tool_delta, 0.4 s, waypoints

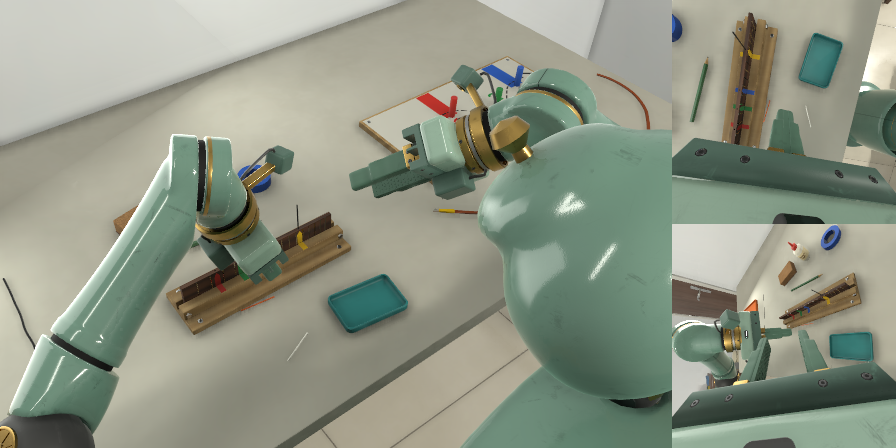R 44 515 589, -82 56 14, 54 67 50, 40. L -79 628 558, 26 93 25, 56 7 -82, 0. Camera 1491, 0 70 71, 100 -1 0

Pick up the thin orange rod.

R501503498500500500500 L507478585491461508501
